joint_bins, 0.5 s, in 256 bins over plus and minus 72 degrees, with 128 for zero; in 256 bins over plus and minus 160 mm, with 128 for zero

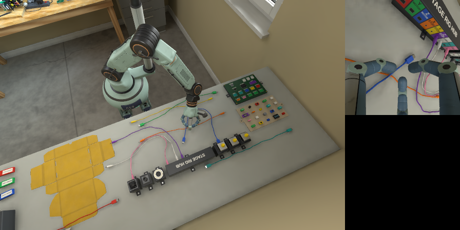R joints -50 34 110 112 -46 13, 420 291 72, 53 -28 -80, -6 -95 29, 25, tips 0 -21 132, 17 10 132, -18 10 132. Torso joints 282. Base. Camera 742 89 1019, -42 13 -90, 38 92 -4

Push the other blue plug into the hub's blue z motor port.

131 129 133 128 128 136 45 128 128 128 128 128 128 128 128 128 128 128 128 128
